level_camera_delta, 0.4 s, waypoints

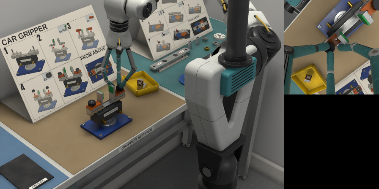R -59 841 1340, -1 100 0, -89 -1 45, 15, tips 0 -12 200, 11 15 201, -11 3 200. Camera 976, 1 55 84, 100 -2 0

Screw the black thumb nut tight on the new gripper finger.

R507500502500523498524t500489500i513498498m488508500
